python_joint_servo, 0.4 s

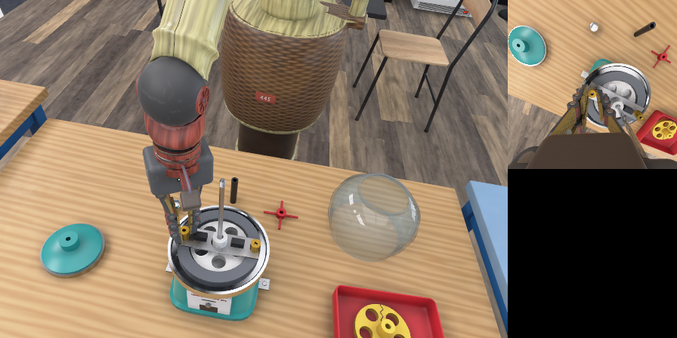R joints 3 38 28 68 1 45 140, 723 -28 886, 1 1 -100, -60 80 0, 16. Torso joints 262. Base. Camera 1051 134 1422, -68 -11 -73, -26 96 9
arm.servo_j([0.045, 0.657, 0.491, 1.189, 0.010, 0.788, 2.448])
arm.gripper.move(0.016)
torso.move(0.262)
base.move(0.000, 0.000, 0.000)

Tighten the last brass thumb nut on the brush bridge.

arm.servo_j([0.045, 0.657, 0.490, 1.188, 0.009, 0.790, 2.457])
arm.gripper.move(0.030)
